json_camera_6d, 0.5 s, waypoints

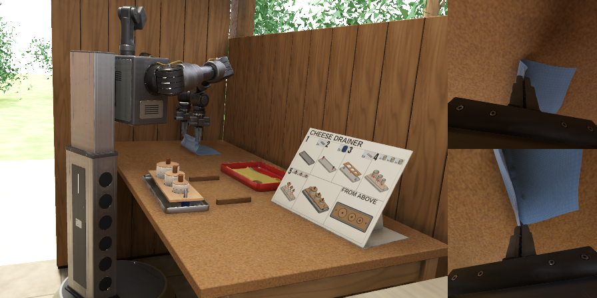R -138 -52 2159, -6 98 19, 92 -2 39, 2. L -230 -96 2348, -6 98 19, 92 -2 39, 2. Base. Camera 458, 6 -98 -19
{"right": {"position": [-0.138, -0.052, 2.159], "rotation": [-0.385, -0.202, 0.901, 0.921, -0.021, 0.389], "gripper": 0.002}, "left": {"position": [-0.230, -0.096, 2.348], "rotation": [-0.384, -0.202, 0.901, 0.922, -0.023, 0.387], "gripper": 0.002}, "base": [0.000, 0.000, 0.000]}

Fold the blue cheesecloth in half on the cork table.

{"right": {"position": [-0.136, -0.053, 2.159], "rotation": [-0.384, -0.200, 0.902, 0.922, -0.022, 0.387], "gripper": 0.000}, "left": {"position": [-0.228, -0.097, 2.349], "rotation": [-0.383, -0.204, 0.901, 0.922, -0.023, 0.386], "gripper": 0.000}, "base": [0.000, 0.000, 0.000]}
